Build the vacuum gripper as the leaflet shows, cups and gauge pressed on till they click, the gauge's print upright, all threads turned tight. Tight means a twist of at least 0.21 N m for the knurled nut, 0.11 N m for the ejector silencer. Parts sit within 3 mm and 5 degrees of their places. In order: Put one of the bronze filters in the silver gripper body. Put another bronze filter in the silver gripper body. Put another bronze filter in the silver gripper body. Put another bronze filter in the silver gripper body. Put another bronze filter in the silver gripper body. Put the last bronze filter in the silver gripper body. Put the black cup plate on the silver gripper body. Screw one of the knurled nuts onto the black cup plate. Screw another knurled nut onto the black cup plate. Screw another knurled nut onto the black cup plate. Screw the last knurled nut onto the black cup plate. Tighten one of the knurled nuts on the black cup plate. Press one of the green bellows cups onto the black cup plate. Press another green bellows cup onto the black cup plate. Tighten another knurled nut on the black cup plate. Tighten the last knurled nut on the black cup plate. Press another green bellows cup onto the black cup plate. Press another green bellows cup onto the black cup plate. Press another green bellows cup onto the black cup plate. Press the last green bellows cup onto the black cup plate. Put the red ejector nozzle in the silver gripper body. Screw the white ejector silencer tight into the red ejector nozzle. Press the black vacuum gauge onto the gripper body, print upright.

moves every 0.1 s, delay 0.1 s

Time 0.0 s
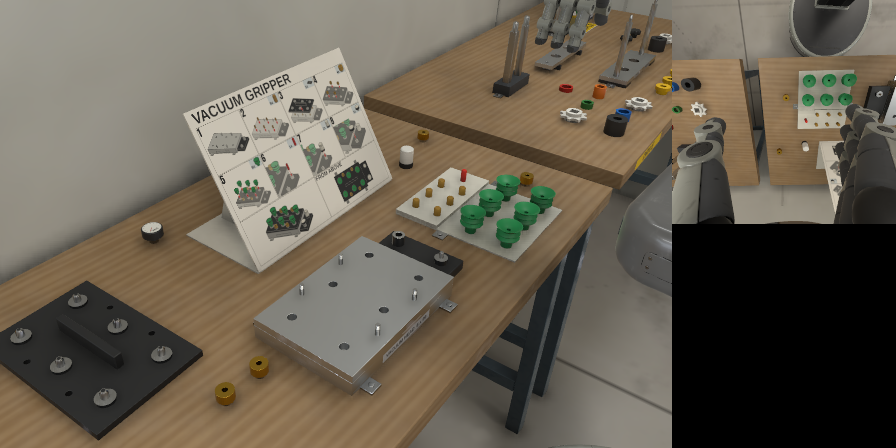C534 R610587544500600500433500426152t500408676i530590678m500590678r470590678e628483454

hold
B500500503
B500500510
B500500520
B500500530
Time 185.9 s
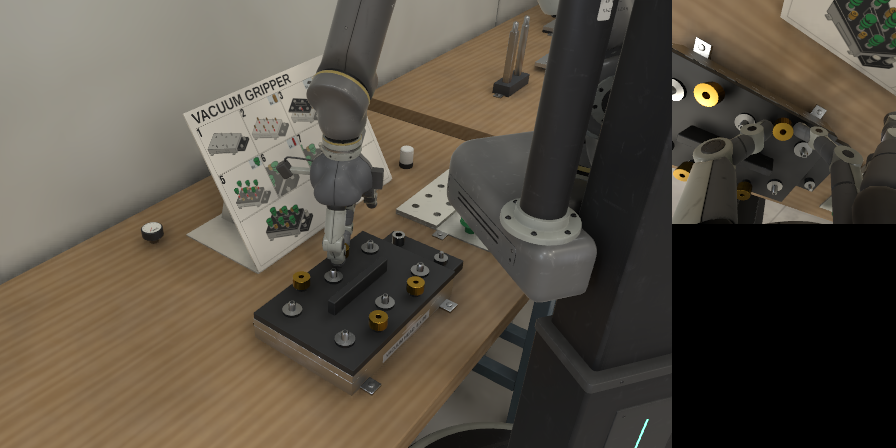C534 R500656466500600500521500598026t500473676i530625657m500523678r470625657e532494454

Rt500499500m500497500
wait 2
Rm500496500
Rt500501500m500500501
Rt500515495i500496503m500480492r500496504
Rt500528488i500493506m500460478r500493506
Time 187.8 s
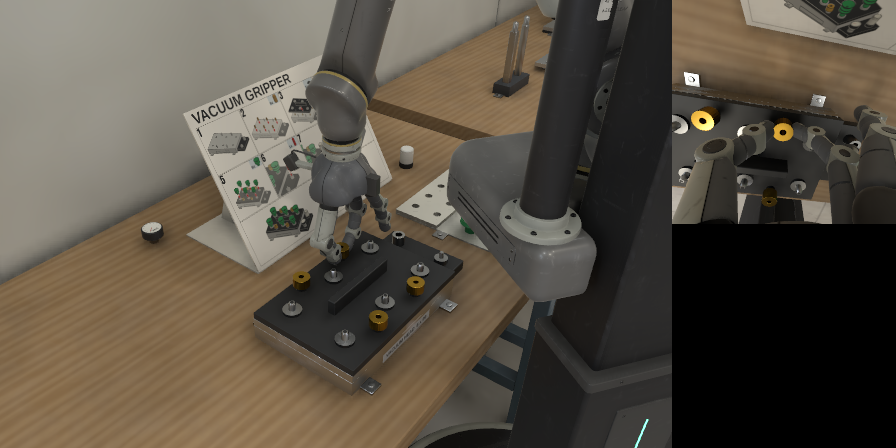C534 R500656466501600501550499587018t500477674i530598675m500518677r470598675e530494451

hold
hold
R500498500499511501500
R500497500499520501500
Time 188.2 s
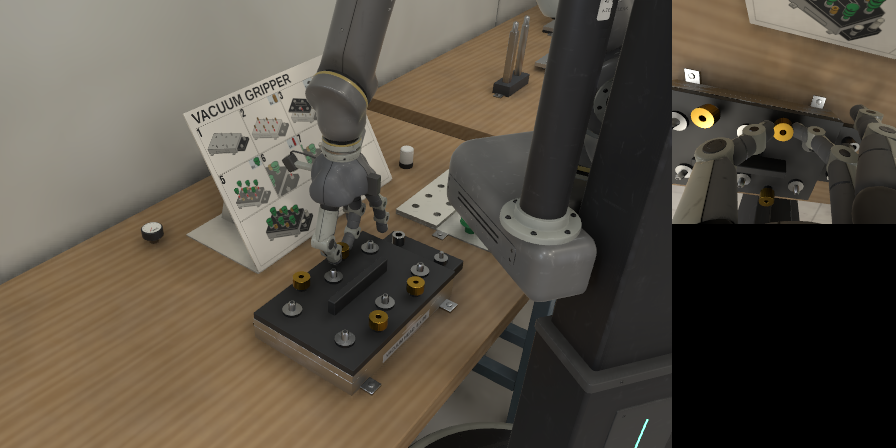C534 R500656466501600501549499587018t500477674i530595676m500518677r470594676e530494451

R500497500500514500500
R500497499500505500500
hold
hold
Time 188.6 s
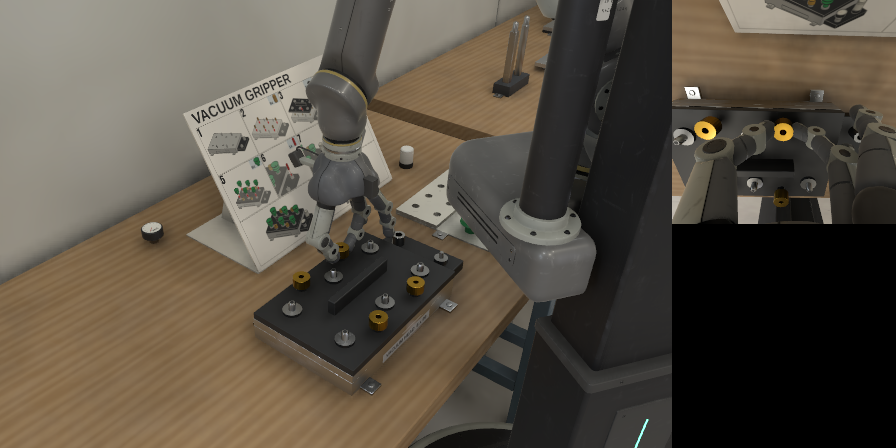C534 R500656466500600500564500577018t500477674i530595677m500519677r470594676e531494450

R500498500500510500500
R500498500499518500500
R500497499499513501500
hold
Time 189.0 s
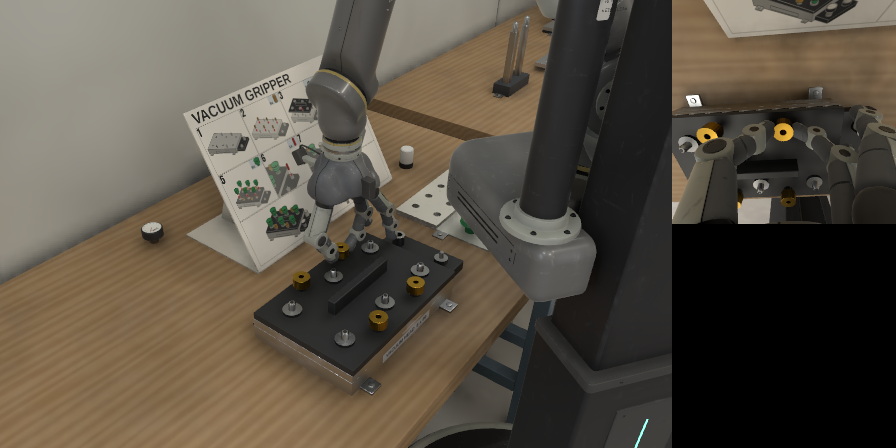C534 R500656466500600500573500569018t500477674i530595677m500519677r470594676e530494449

R501498499500502500500
hold
hold
R500500500500500500500
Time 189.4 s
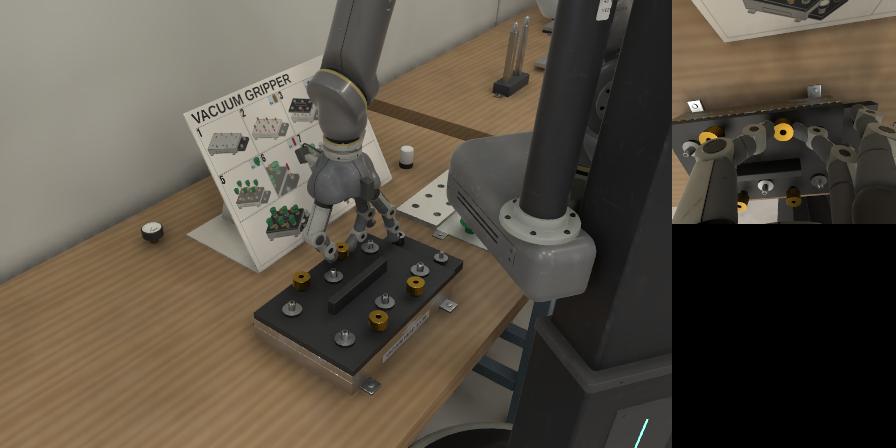C534 R500656466500600500575500566019t500477674i530595677m500519677r470594676e530494448

hold
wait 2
R501498500t500530486m500454472
Rt500513495m500479491
R501498499t500499500m500500501
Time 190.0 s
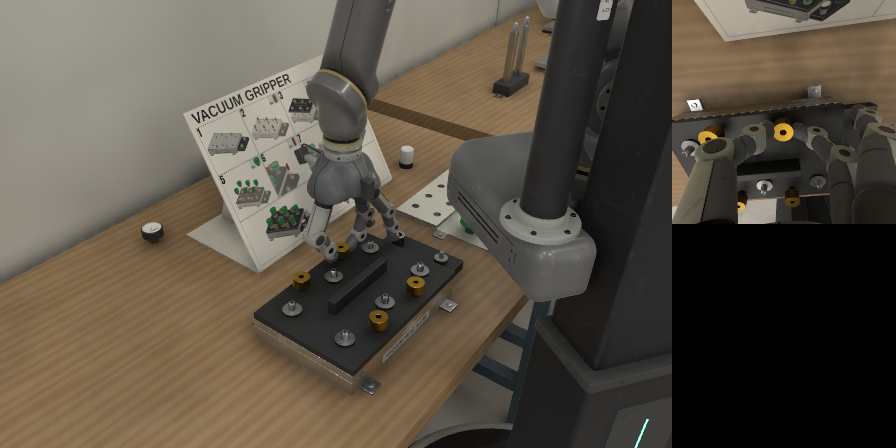C534 R500656466500600500574500567019t500477675i530595677m500519677r470594676e530494448

Rt500498500m500501500
Rt500497500m500502500
R500497500t500497500m500503499
R500489500t500490500i500512493m500511499r500512494
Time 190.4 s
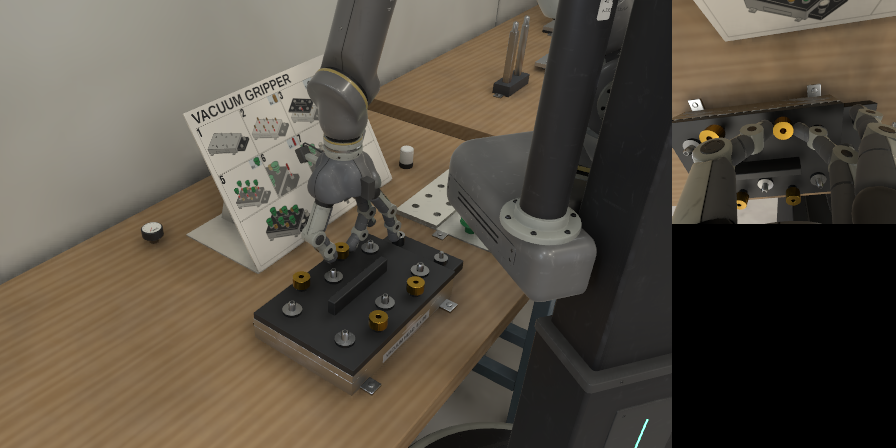C534 R500655465500600500575500567025t500473675i530595677m500522678r470594676e531494448

R500480500i500519490m500512500r500520489
R498480498500494500500t500495501i500524485m500508501
R496486495500486500500t500498501i500517488r500518488
R493492492500479500500i500510491r500513491
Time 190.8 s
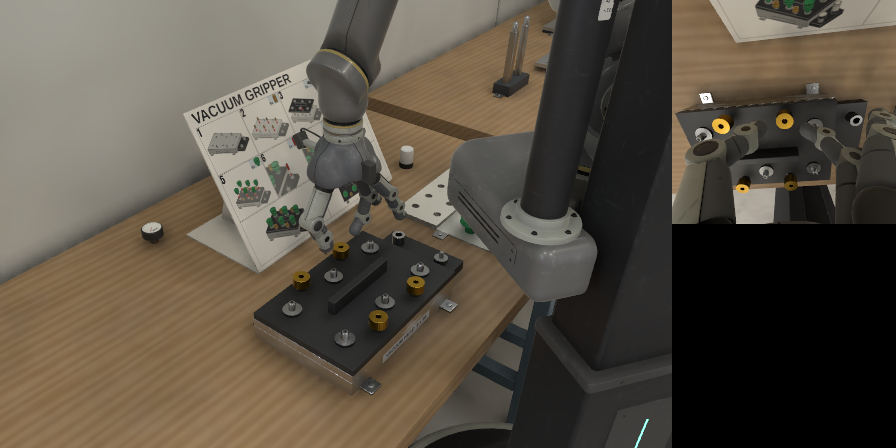C534 R499648465500600500570500571044t500465675i530616665m500533678r470612666e537490446

R491495489500474500500i500509492r500509493
R491497488500471500500i500509492r500505496
R491498488500470500500i500509492
R491499489499469500500i500505496
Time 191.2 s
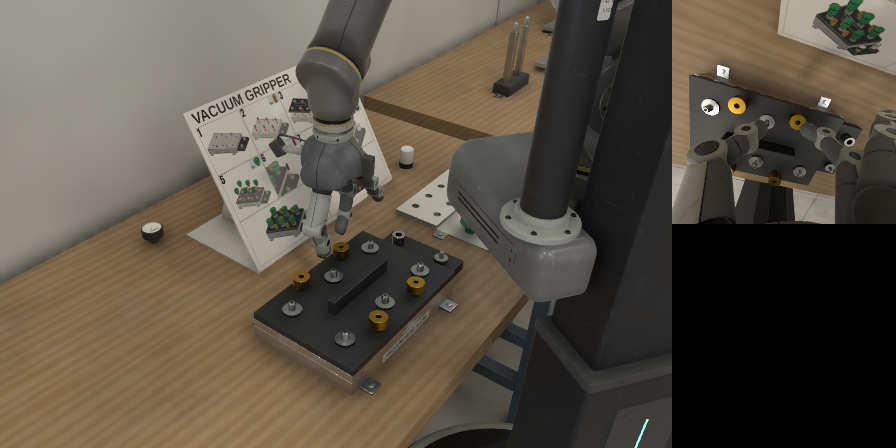C534 R496646460500600500536500593044t500465676i530621660m500533678r470624658e539489445

R491499488499469500500i500504496
R491500488500470500500i500502498
R490500488500470500500i500501499
R490500488500470500500
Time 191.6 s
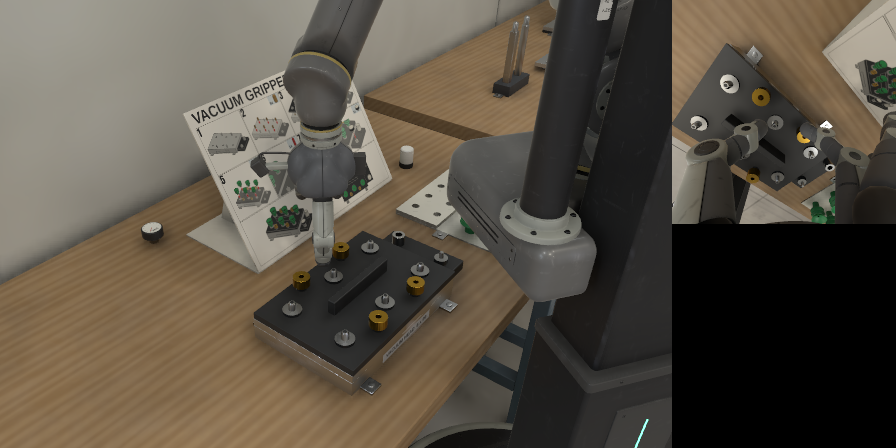C534 R492646455500600500488500599044t500465676i530625657m500533678r470625657e538489447

R491500488500470500500
R491500488500470500500
R491501489500471500500
R492502490500474500500
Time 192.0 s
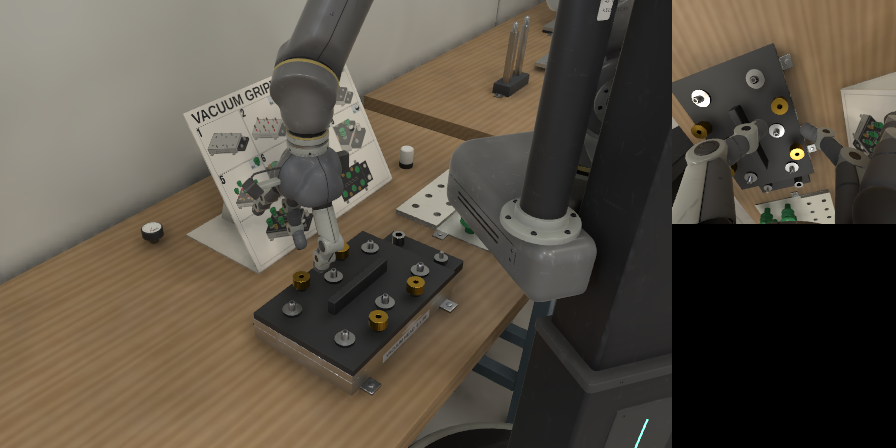C534 R487646449500600500444500583044t500465676i530625656m500533678r470625657e536490448

R493502492499479500500
R495501494499484500500
R497501496500489500500
R499501497500494501500
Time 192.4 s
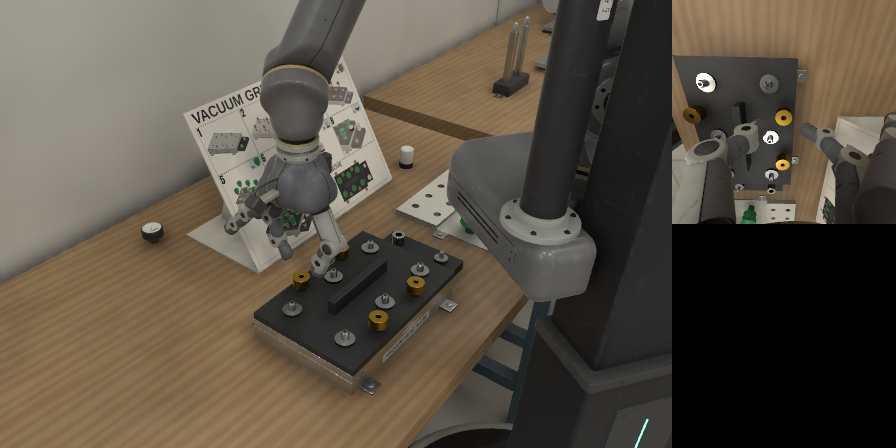C534 R484646446500600500422500563044t500465676i530625656m500533678r470625657e534492449

hold
hold
hold
R500510500500501499500t500505500m500494500
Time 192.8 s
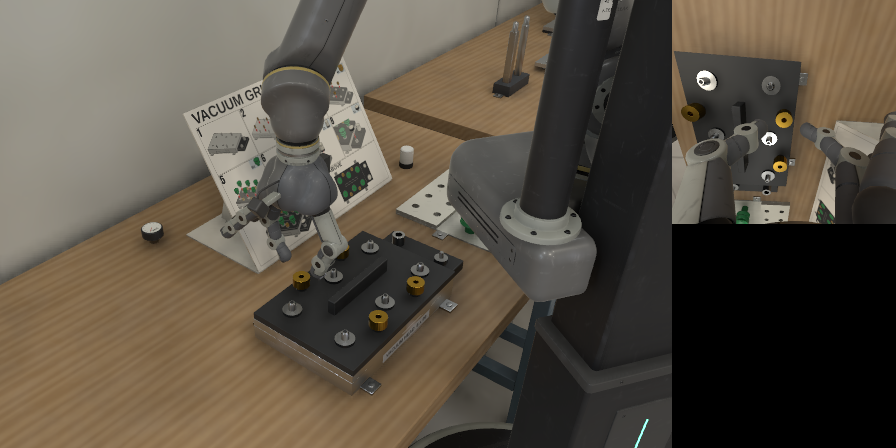C534 R484647446499600500420500560044t500465676i530625656m500533678r470625657e534492449

R499519501
R499520501t500505500m500494500
R500516500t500505500m500494500
R501509500t500505500m500494500
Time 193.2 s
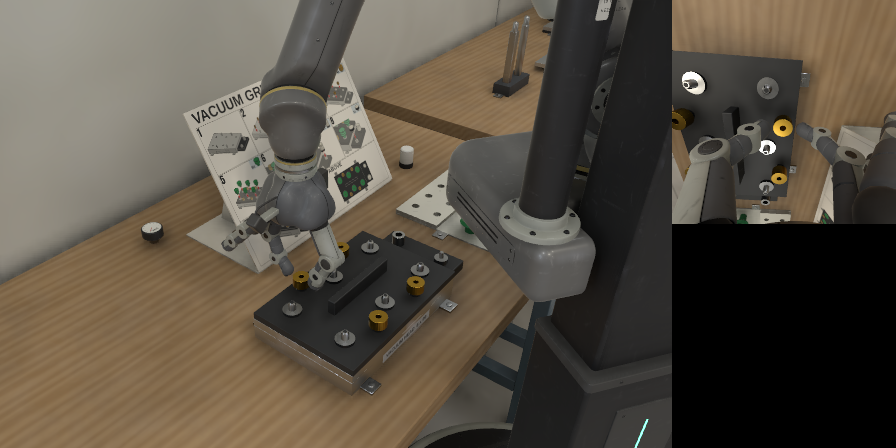C534 R484654446501600500420501560033t500470676i530625656m500527678r470625657e528496450

Rt500505500m500494500
Rt500505500m500494500
Rt500505500m500494500
Rt500508497i500498502m500487495r500499501
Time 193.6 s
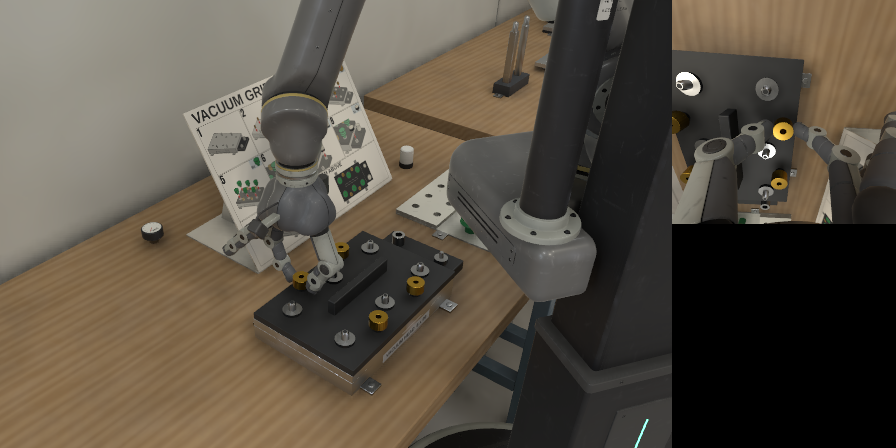C534 R484655446500600500420501561023t500474676i530625657m500521679r470625657e526497450

Rt500522491i500494505m500466483r500496503
R500500500500501500500t500534482i500493506m500450467r500493506
R500499500500508500500t500537480i500493506m500447463r500492507
R500499500500515500500t500537480i500492506m500447463r500492506
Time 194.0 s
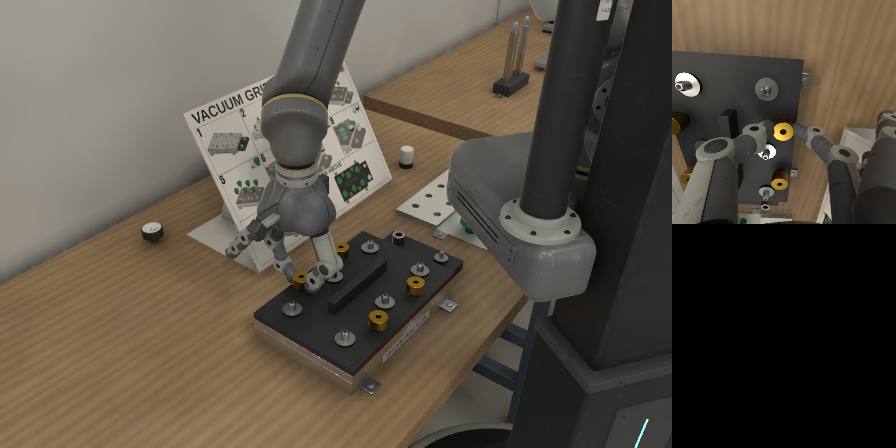C534 R484656446500600500422501562019t500477675i530620661m500519678r470620661e526497450

R500498500500518500500i500492506m500447464r500492506
R500498500500518500500t500536481i500492506r500492506
R500498500500518500500i500492505r500492505
R500500500500500500500i500492505r500493504
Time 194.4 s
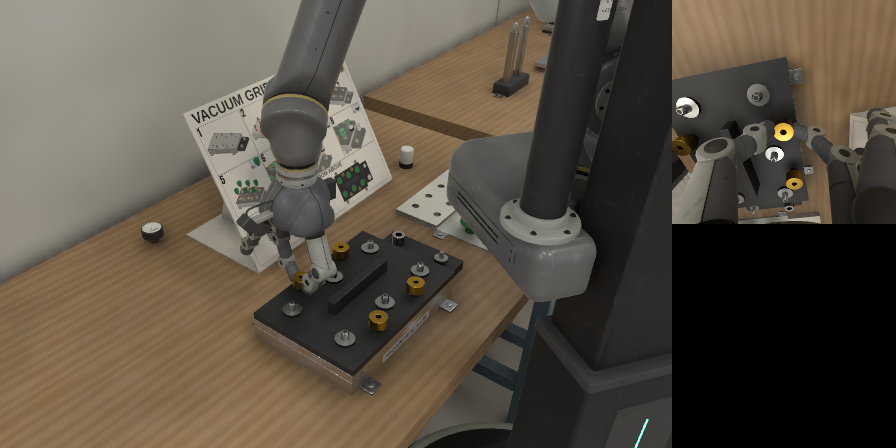C534 R484656446500600500440500580019t500477675i530611668m500519678r470611668e526497447

Ri500495503r500497502
Ri500494503r500495503
hold
Rr500497501
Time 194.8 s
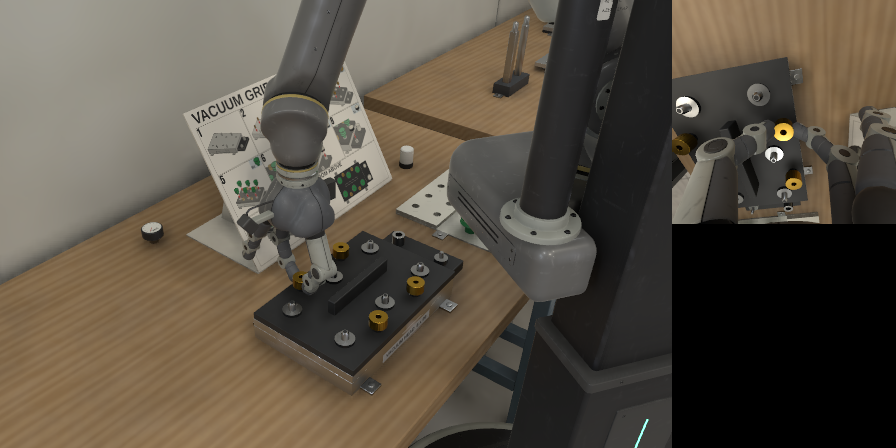C534 R484656446500600500437500578018t500477675i530603673m500519678r470604672e526497447

Ri500496502r500499501
R500499500500507500500i500496502r500498501
R501499500500518500500
R501498500500518500500i500497501r500501499
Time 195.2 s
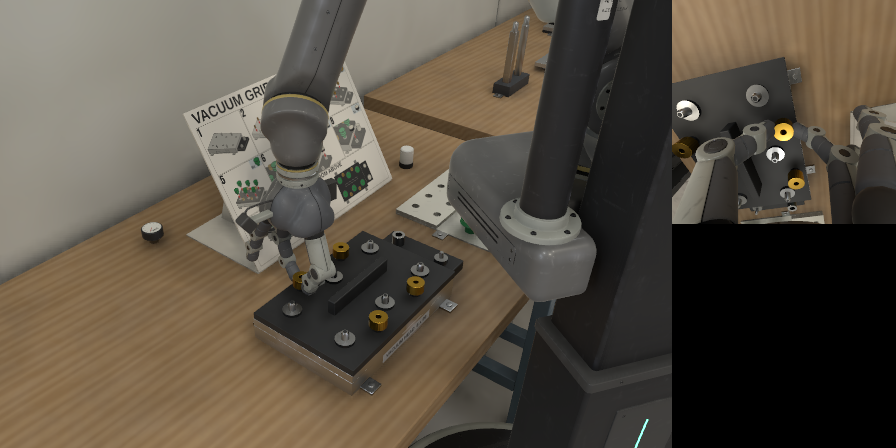C534 R484656446500600500443500582019t500477675i530598675m500519678r470601674e526497447

R500498500i500497501r500500499
Rr500499500
hold
Rr500495502
hold
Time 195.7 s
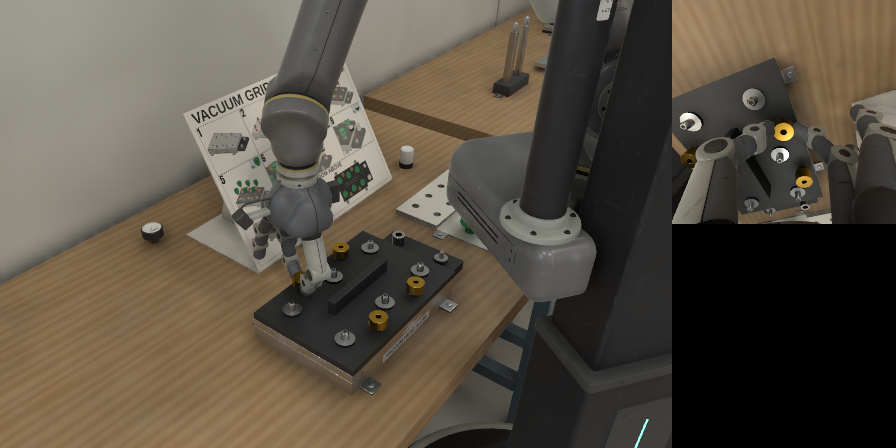C534 R484656446500600500451500587019t500477675i530595676m500520678r470598675e526497445

hold
R501497501
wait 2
Rt500527488m500459478
Rt500508497m500487495
R501497501500502499500t500499500m500501500
Rt500498500m500502500
Rt500497500m500502500
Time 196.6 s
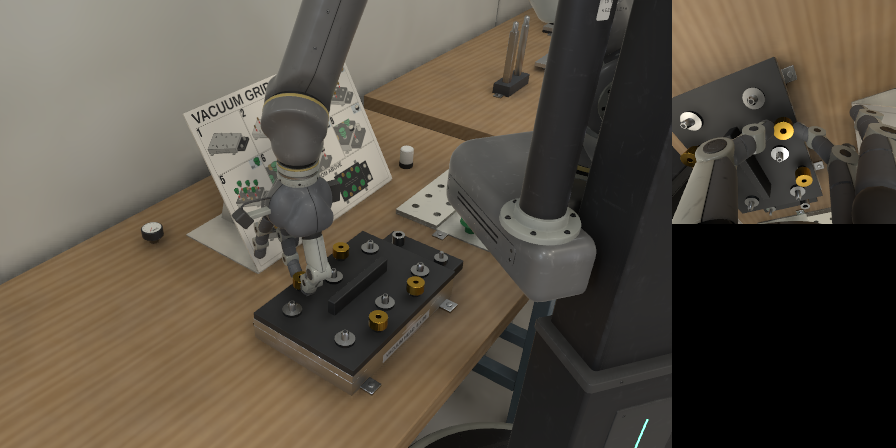C534 R484655446500600500451500587022t500475676i530595676m500521678r470595676e526497445

R500498499t500497499i500502499m500504499r500502499
R500492500499502500500t500491499i500515492m500511499r500515492
R500485500t500492500i500520489m500509500r500517491
R500479500t500495500i500522486m500506500r500516490
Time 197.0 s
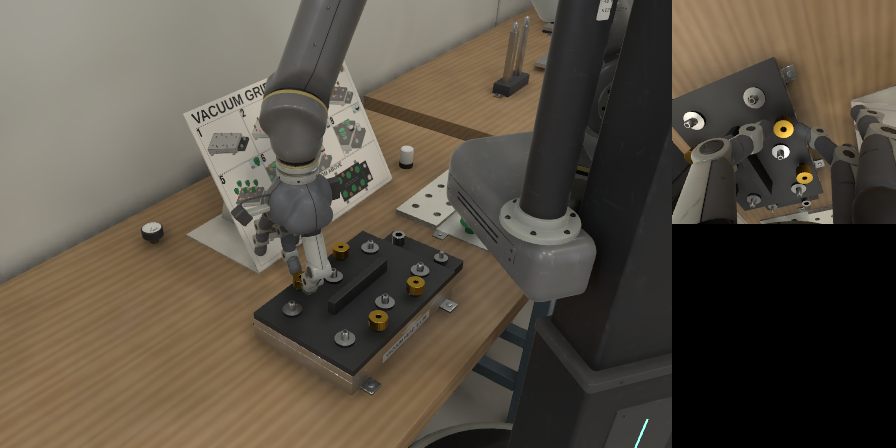C534 R484653446500600500453500588031t500471675i530598675m500526678r470599674e528496445

R501478500t500499501i500516489r500516489
R500481500i500510492r500513490
R500486500i500506495
R500492500i500503497r500503497
